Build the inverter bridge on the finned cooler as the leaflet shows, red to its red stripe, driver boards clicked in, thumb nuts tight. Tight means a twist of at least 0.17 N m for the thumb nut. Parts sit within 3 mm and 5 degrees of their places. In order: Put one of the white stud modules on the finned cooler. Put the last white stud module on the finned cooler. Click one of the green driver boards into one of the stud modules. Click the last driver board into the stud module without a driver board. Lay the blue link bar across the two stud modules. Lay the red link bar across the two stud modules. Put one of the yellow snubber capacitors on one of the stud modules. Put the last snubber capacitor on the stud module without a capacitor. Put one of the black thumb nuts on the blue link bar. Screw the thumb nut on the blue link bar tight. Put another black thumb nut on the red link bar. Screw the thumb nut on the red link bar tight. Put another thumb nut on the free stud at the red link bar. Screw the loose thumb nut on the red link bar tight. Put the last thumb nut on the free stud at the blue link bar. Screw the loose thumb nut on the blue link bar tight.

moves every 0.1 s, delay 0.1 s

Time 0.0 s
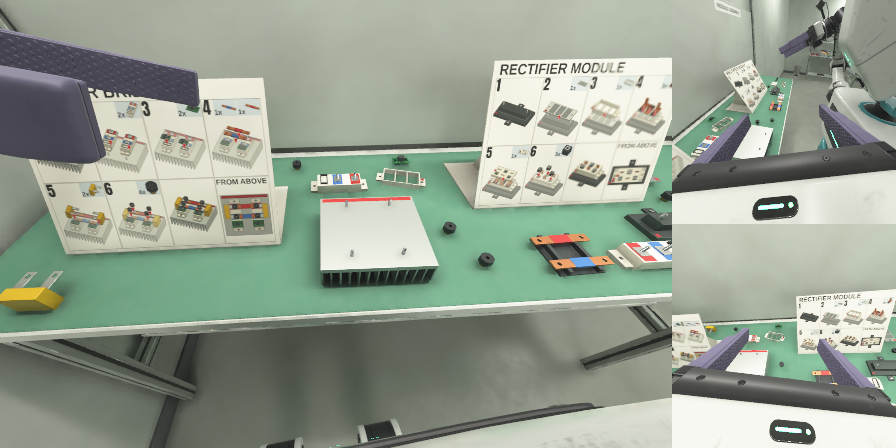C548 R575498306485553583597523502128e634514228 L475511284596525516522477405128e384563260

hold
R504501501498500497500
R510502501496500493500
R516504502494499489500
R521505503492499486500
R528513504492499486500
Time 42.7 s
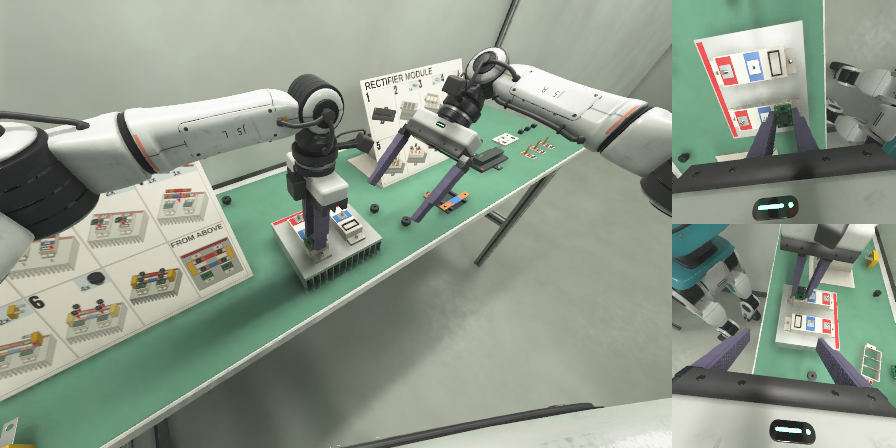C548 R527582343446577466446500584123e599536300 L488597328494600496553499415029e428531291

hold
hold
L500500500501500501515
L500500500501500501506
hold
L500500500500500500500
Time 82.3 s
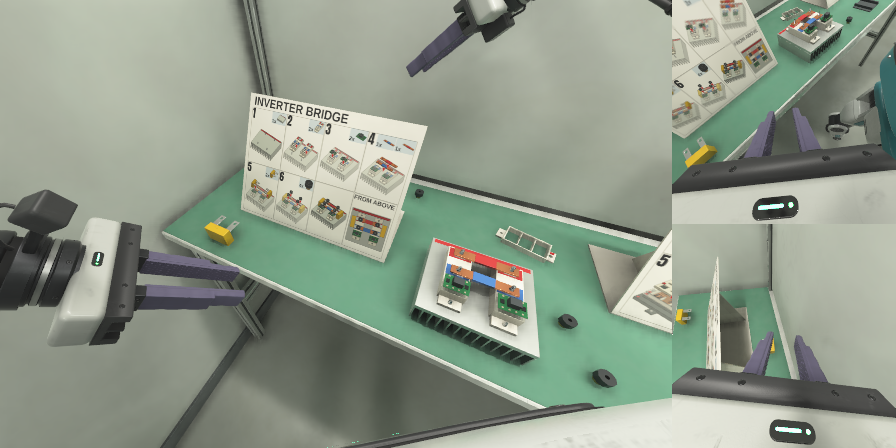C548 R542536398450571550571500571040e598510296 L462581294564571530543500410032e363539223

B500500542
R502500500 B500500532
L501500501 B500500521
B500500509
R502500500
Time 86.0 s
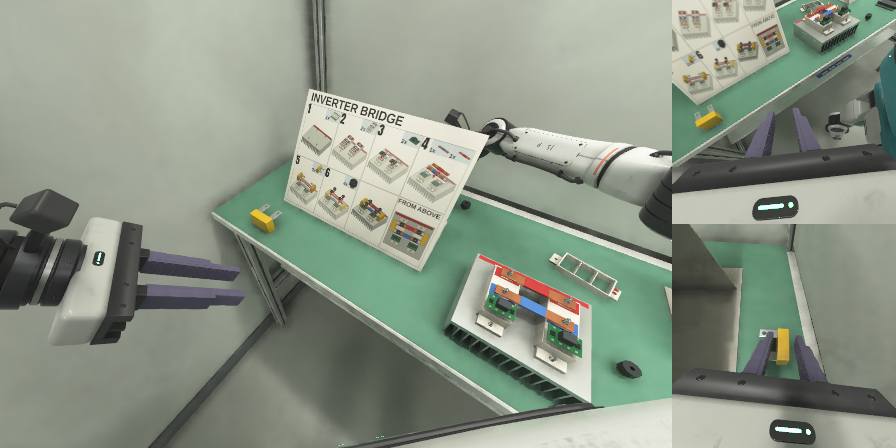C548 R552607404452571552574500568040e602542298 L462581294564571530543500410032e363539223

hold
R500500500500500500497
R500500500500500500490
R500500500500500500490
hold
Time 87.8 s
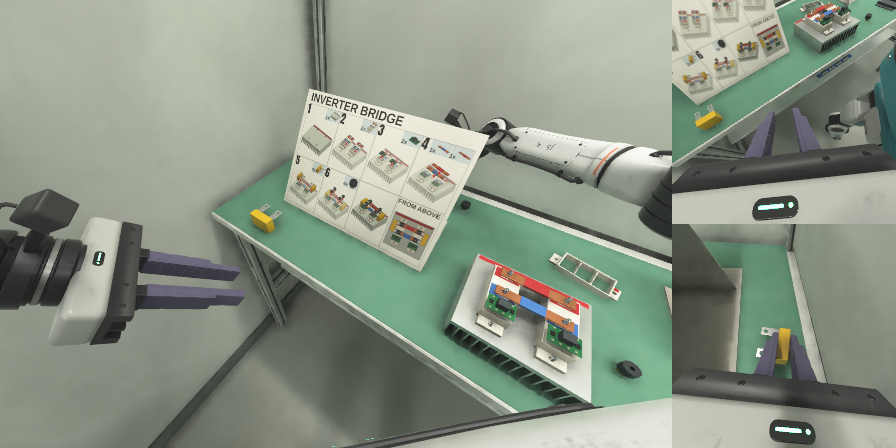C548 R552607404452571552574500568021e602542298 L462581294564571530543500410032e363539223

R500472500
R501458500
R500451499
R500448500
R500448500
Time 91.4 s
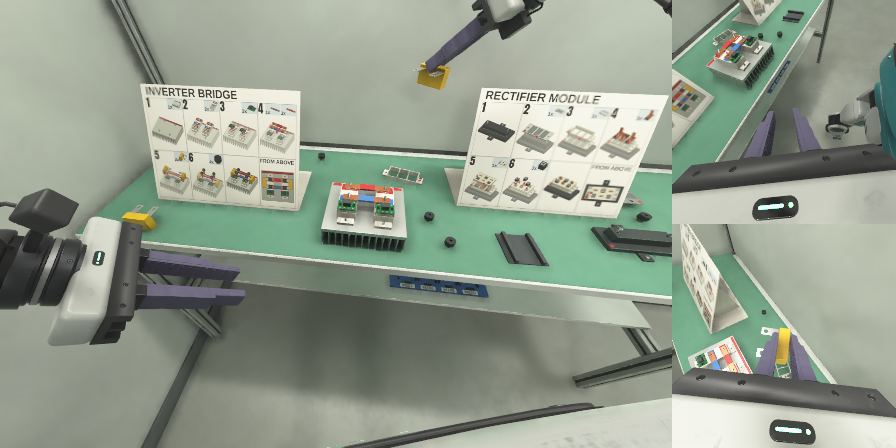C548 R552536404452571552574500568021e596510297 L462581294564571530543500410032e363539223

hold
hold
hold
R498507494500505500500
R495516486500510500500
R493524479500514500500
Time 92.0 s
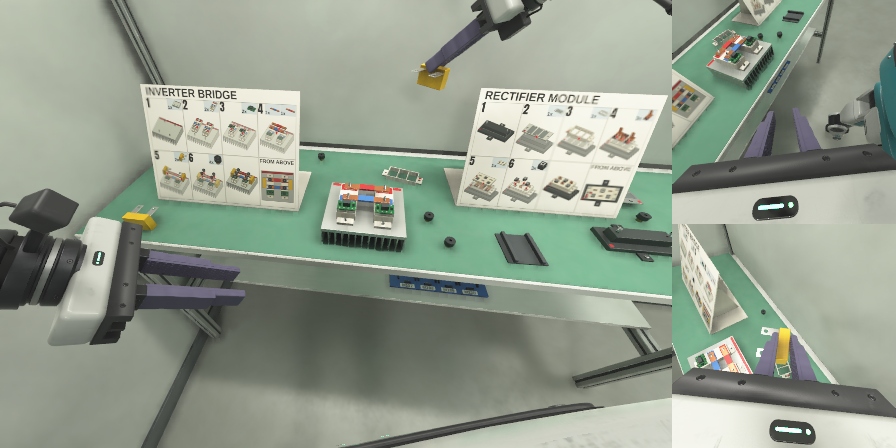C548 R552537403454571554576500565021e598511296 L462581294564571530543500410032e363539223

R491529475500516500500
R489531472499517501500
R488531472499518501500
R489531472499518500500
R490531472499518500500
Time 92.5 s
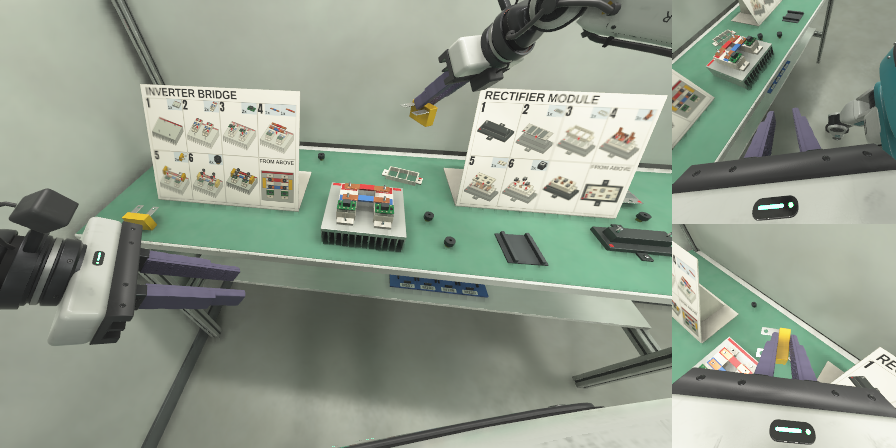C548 R547553389473570566592500539021e611510286 L462581294564571530543500410032e363539223

R490531473499518501500
R490531473500519501500
R491531472500519500500e483495513
R491531473499518500500
R492536476499516500500
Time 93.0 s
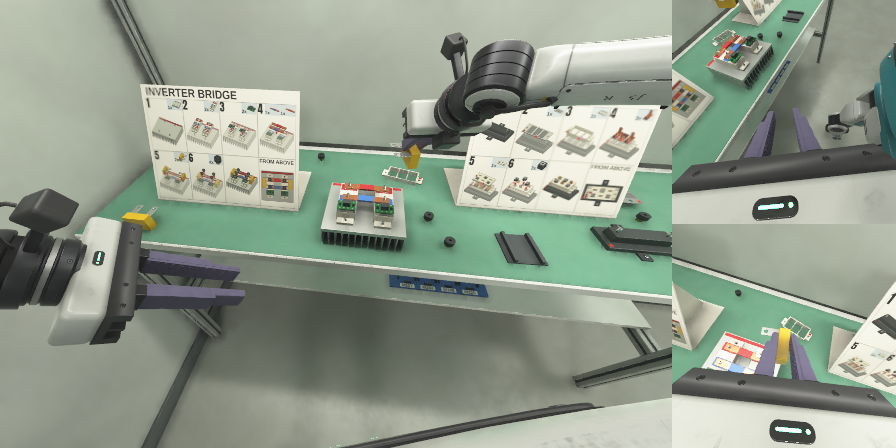C548 R541570374497570571600500505021e607508288 L462581294564571530543500410032e363539223

R493541481500513500500
R496536489500507501500
R499527496e493508507
R500515499e496503503
R500505500e499502501
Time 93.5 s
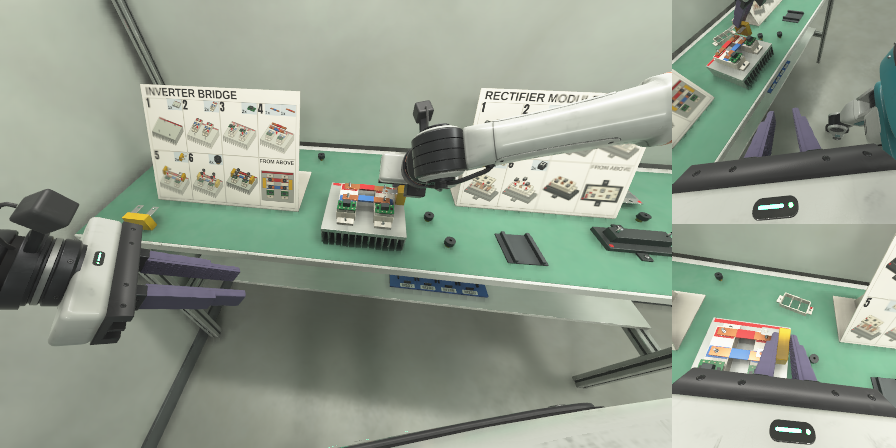C548 R539589366510570570599500486021e598512297 L462581294564571530543500410032e363539223

hold
hold
hold
R500501500
R500504500
R500505500
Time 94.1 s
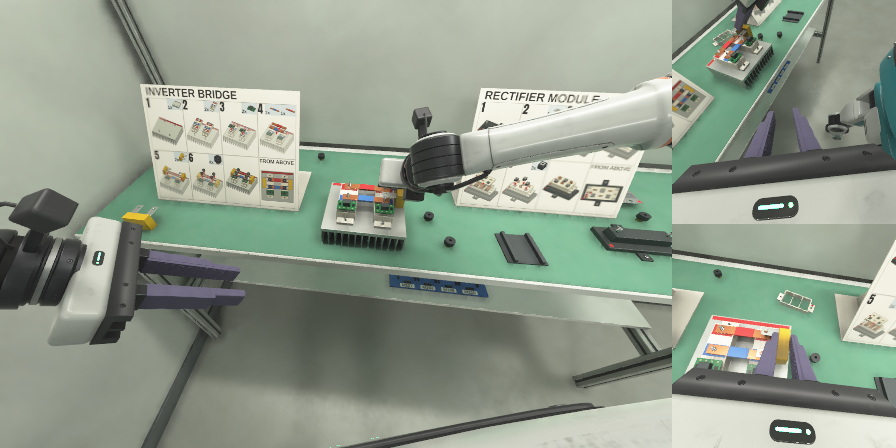C548 R539590366509571570599501486021e598513297 L462581294564571530543500410032e363539223

R500505500
R500505500
R500505500
R500505500
R500505500
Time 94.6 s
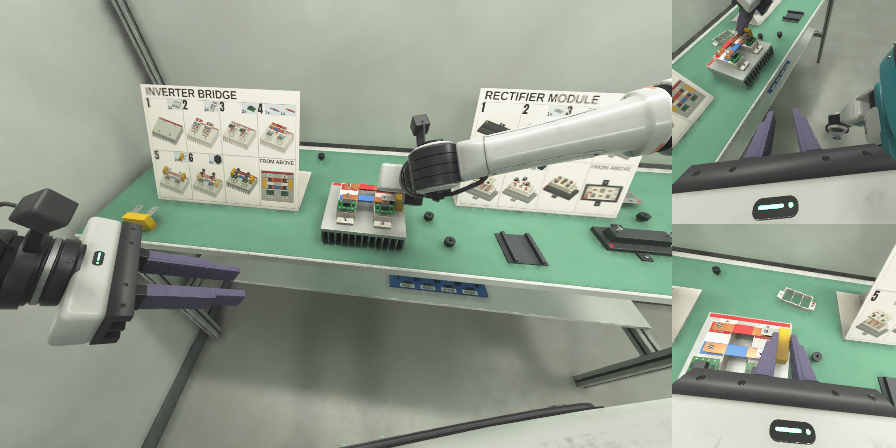C548 R539593366509571570599501486021e598514298 L462581294564571530543500410032e363539223

hold
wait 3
R500501500500500500515
R500501500500500500511
hold
hold
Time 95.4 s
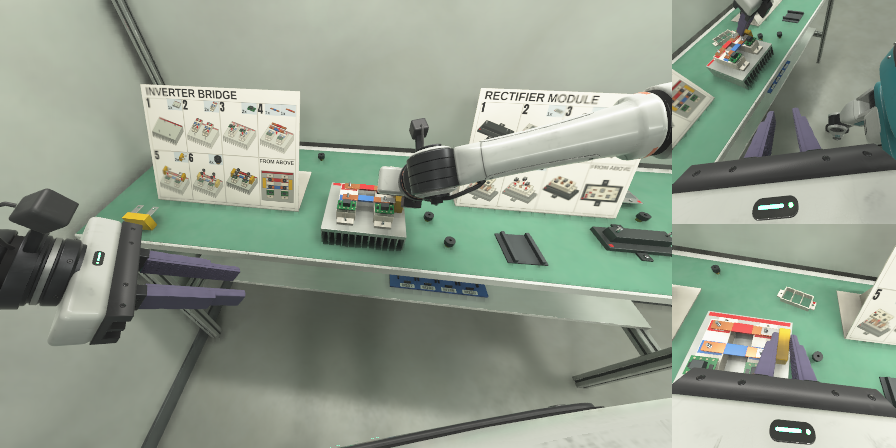C548 R539594366509570570599500486025e597515298 L462581294564571530543500410032e363539223

hold
hold
R500494500 L497500503500497500500
R500484500 L492501508500493500500
R500478500 L486502512500488500500
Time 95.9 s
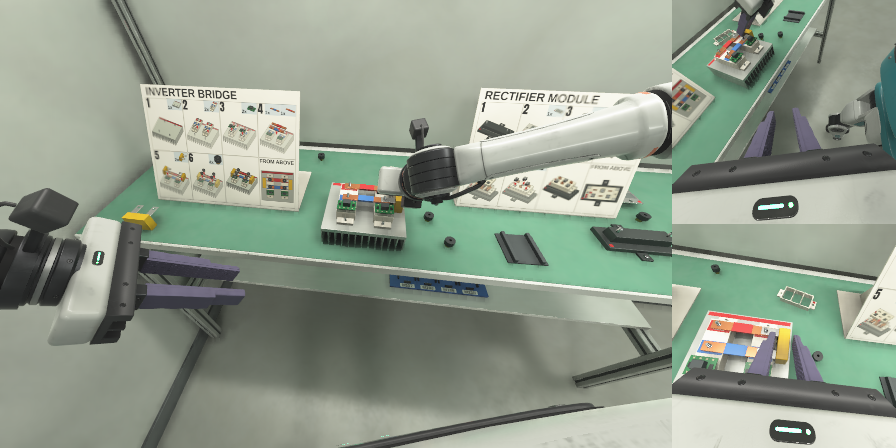C548 R539594366509570570599500486032e597515298 L462581294563571531545500411032e363539223

R500478500 L481502516500484501500
R500483500 L479502518500482501500
L478502519500481500500
Re497495500 L477503519499481500504
L477503519499482501500
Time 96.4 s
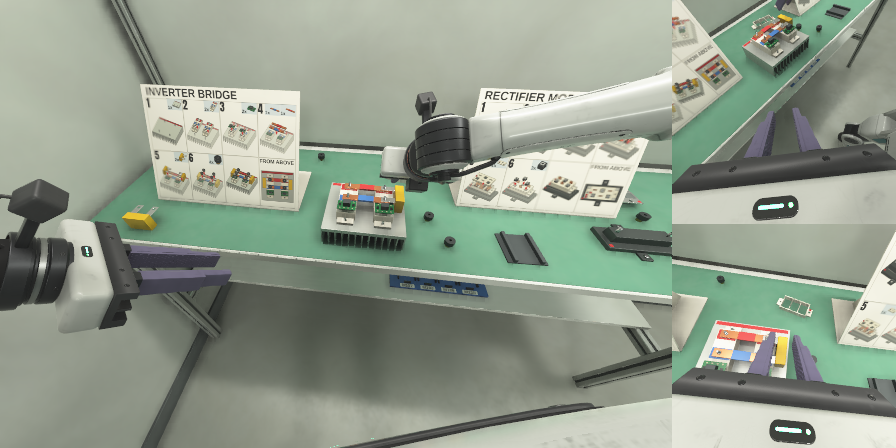C548 R539584366509570570599501486032e599511296 L451582303551571548569500428032e363538218

L477503518500482501500
R500500500 L477503518500481501500
L477503517499481501500
L477502517499481500500
L477502517500481500500
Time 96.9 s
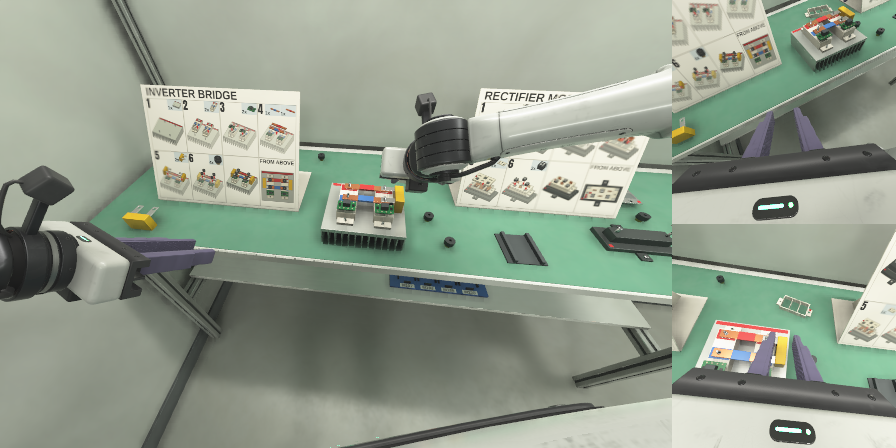C548 R539585366509570570599500486032e599510296 L439584313530573562590500456036e363539220

L477502517500481501500
L476502517500481501503
L477503517499482500500
L477503516499482500500
L476502516500481501500
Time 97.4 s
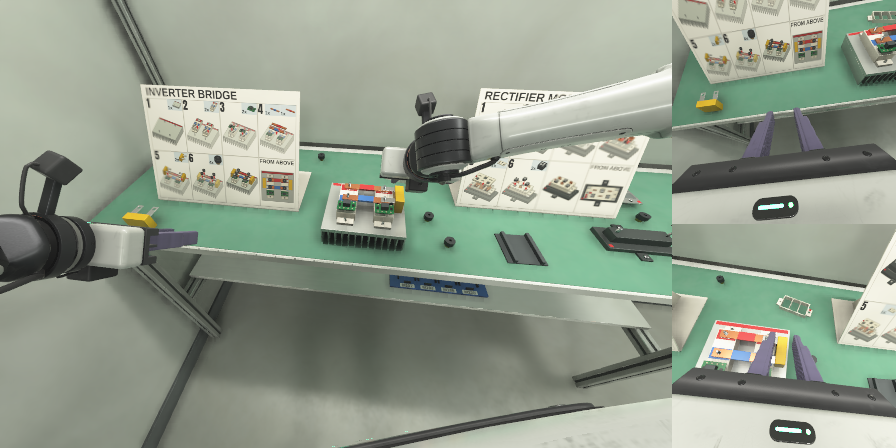C548 R539585366509570570599500486032e599510295 L426585322507573568600499491038e364542228

L477502516500481501497e505503521
L477503515499481500500
L477503515499481500500
L477503514500482500507
L477502514500482500500
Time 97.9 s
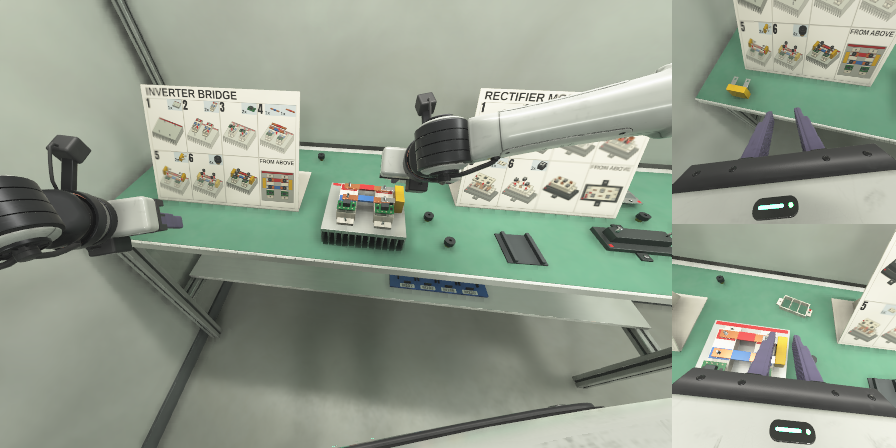C548 R539585366509570570599500486032e599510296 L413587331482574564596500527036e367544239

L477503514499481500500
L477502515499481500500
L478502514500482500500
L478502513500482500505
L478503513499481500500
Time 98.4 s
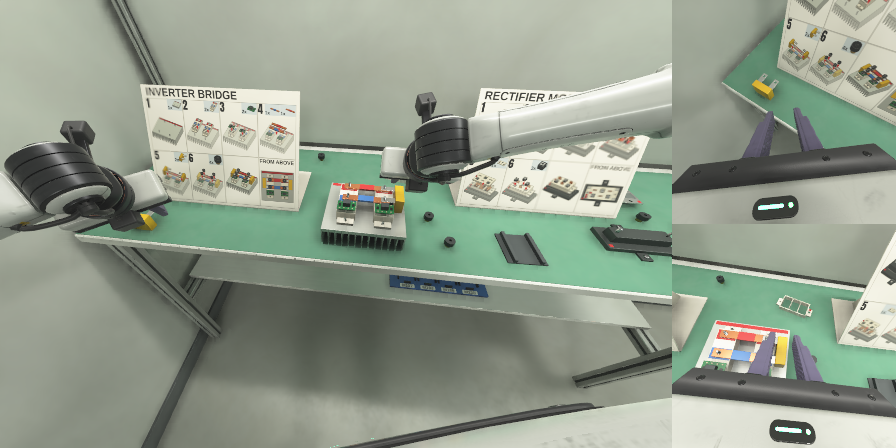C548 R539585366509570570599500486032e599510295 L400588339462575554581499559036e373547250

L478503513500481500497
L478502513500482500500
L478502513500482500500
L479502513500482500507e515496520
L480503513500482500500e515490520
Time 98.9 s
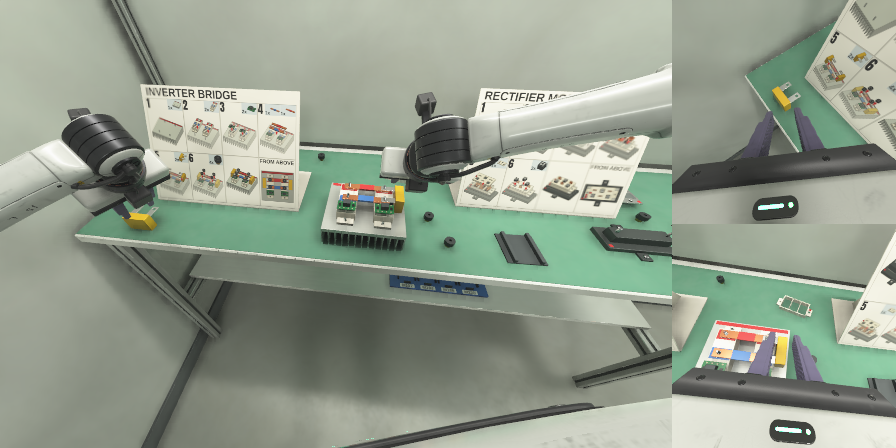C548 R539585366509570570599500486032e599510296 L387590346446576536555500584038e380548262

L480502513500482500500e517488521
L480503512500482500500e519491520
L480504513500482500500e523490522
L484510511500485500504
L490518506501492500500
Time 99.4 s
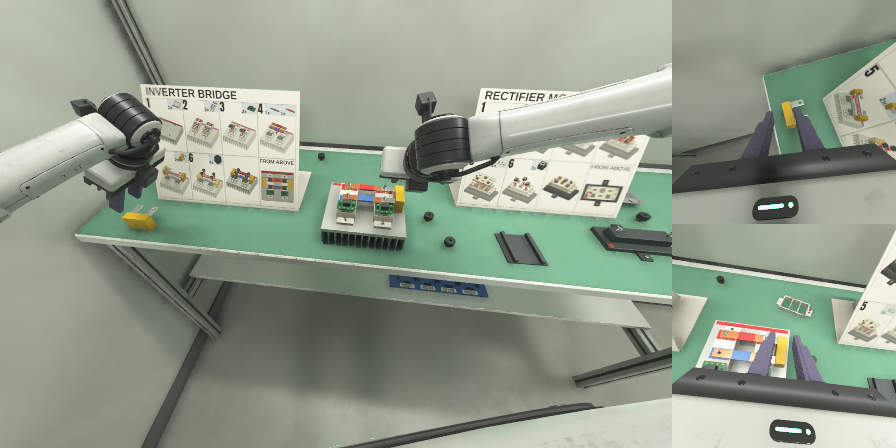C548 R539584366509570570599500486032e599510296 L376591353437577514522501598038e391542274

L496518502501497500497
L498509500
hold
hold
hold
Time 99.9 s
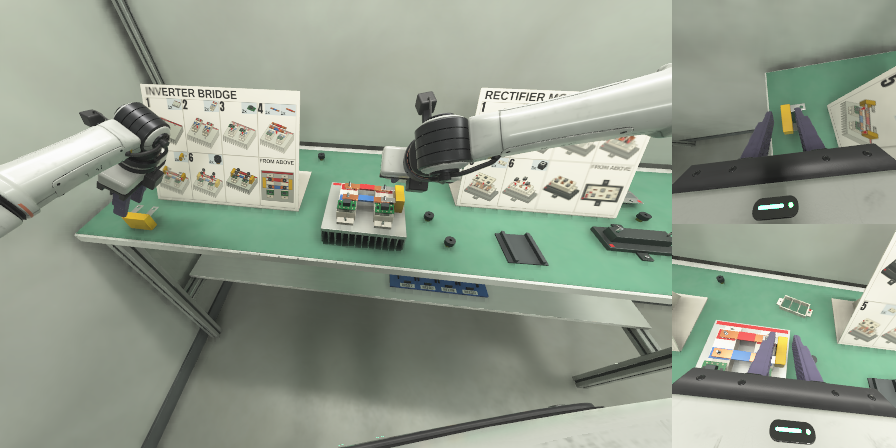C548 R539584366509570570599500486032e599510295 L373597355436577509514500599039e395544277

hold
hold
L498506501
L496513502
L495515502
L494514501
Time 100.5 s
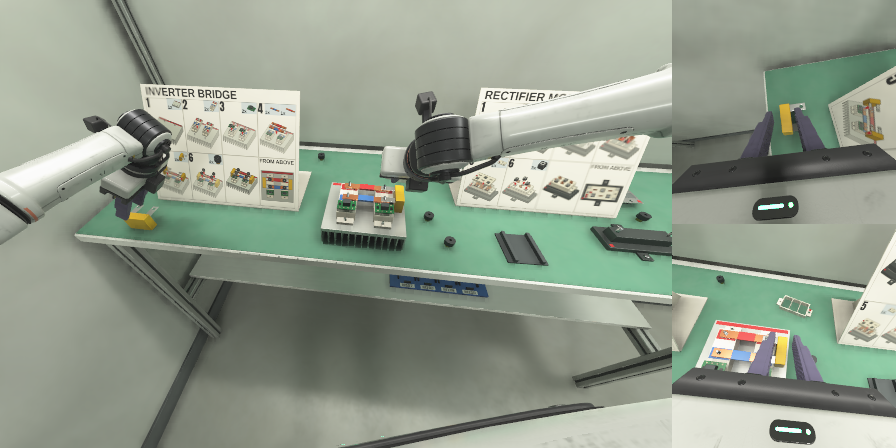C548 R539584366509570570599500486032e599510295 L372601356436577509514500599039e395545277

L495515501500501500500
L495514501
L497508501
hold
hold
